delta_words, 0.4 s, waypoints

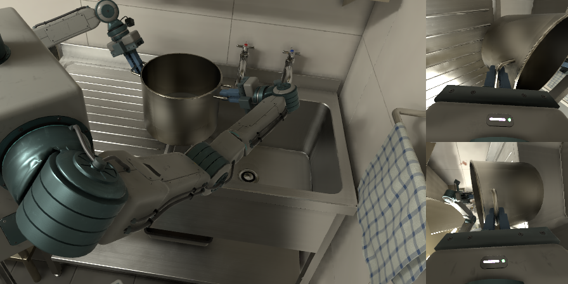R 90 709 951, -78 38 50, 35 92 -15, 9. L -195 722 1081, 48 84 -26, 79 -54 -27, 9. Camera 1197, 5 69 72, 100 -7 0

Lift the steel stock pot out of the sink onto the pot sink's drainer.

R left 49 down 21 away 5 tipaway 1 ccw 8 tipleft 6 close 9 L left 54 down 19 near 16 ccw 4 close 9
